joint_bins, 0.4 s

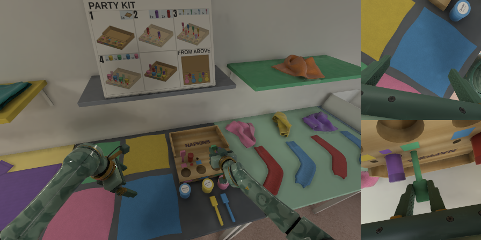R joints 2 25 -21 92 152 31 41, 518 -279 102, 90 0 -44, 0 100 -1, 25. L joints 26 28 -37 110 83 -111 13, 407 123 171, 11 -32 -94, -94 -35 1, 110. Torso joints 445. Base. Head -12 42. Camera 116 -17 709, 73 -16 -67, -21 -98 0

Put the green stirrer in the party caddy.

128 128 128 127 128 128 128 32 128 128 128 128 128 128 128 255 128 128 128 128 128 128
